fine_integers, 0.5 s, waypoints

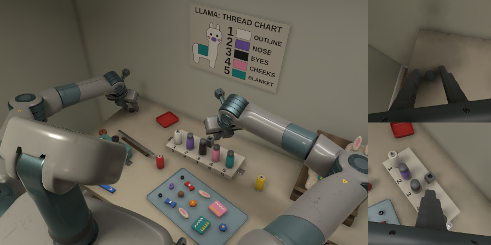R 683 -90 141, 43 25 -87, 50 -86 0, 0. L 875 360 19, 50 5 -87, 9 -100 0, 44. Base. Camera -133 -248 921, 71 25 -65, 32 -95 -1
68301,-9002,14067,-28114,-7589,-7537,0,87453,36030,1909,-30051,-1351,-8079,4442,0,0,0

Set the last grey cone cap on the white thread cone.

68304,-9000,14022,-28118,-7586,-7516,0,87511,36025,1810,-30069,-1353,-8043,1239,3,-2,1
